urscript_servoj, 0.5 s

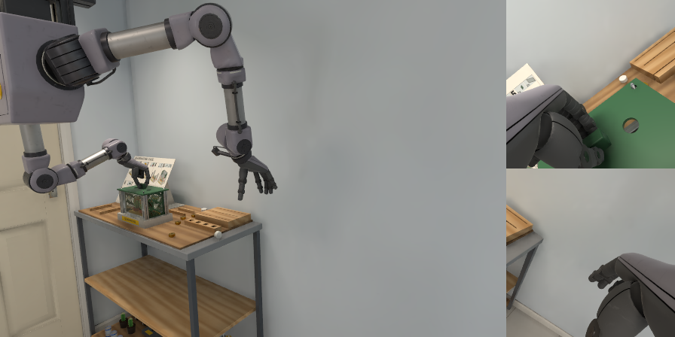R joints -65 130 103 -25 -22 153, 487 -386 219, 0 0 -100, 100 0 0, 96, tips 15 -12 123, 26 105 124, 5 106 125, -16 106 122, -40 102 103. L joints -2 8 114 8 -73 2, 473 295 179, 4 -2 -100, -100 3 -4, 11, tips 15 -33 124, 22 -60 125, 5 -59 125, -12 -43 56, -28 -40 50. Torso joints 638. Base. Camera -293 -1081 453, 74 65 -14, 66 -75 -4
servoj([-1.1334, 2.2657, 1.7949, -0.4299, -0.3912, 2.6776]) # right
rq_move(0) # right
set_thumb([0.015, -0.012, 0.123]) # right
set_index([0.026, 0.105, 0.124]) # right
set_middle([0.005, 0.106, 0.125]) # right
set_ring([-0.016, 0.106, 0.122]) # right
set_little([-0.040, 0.102, 0.103]) # right
servoj([-0.0289, 0.1318, 1.9961, 0.1394, -1.2734, 0.0363]) # left
rq_move(225) # left
set_thumb([0.015, -0.033, 0.124]) # left
set_index([0.022, -0.060, 0.125]) # left
set_middle([0.005, -0.059, 0.125]) # left
set_ring([-0.012, -0.043, 0.056]) # left
set_little([-0.028, -0.040, 0.050]) # left
set_torso([0.638])
set_base([0.000, 0.000, 0.0000])

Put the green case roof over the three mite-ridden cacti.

servoj([-1.1331, 2.2652, 1.7949, -0.4296, -0.3909, 2.6766]) # right
servoj([-0.0285, 0.1290, 1.9928, 0.1372, -1.2722, 0.0349]) # left
rq_move(182) # left
set_thumb([0.015, -0.025, 0.124]) # left
set_index([0.023, -0.068, 0.125]) # left
set_middle([0.005, -0.068, 0.125]) # left
set_ring([-0.012, -0.042, 0.060]) # left
set_little([-0.027, -0.039, 0.054]) # left
set_base([0.000, 0.000, -0.0001])
